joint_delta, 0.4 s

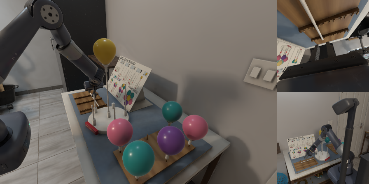R joints -19 56 84 67 47 57, 511 312 925, 0 71 -71, -100 0 0, 26. Torso joints 578. Base. Camera 321 -548 1340, 50 74 -45, 84 -54 5

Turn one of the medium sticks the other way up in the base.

R493557476535488461493 B500500500
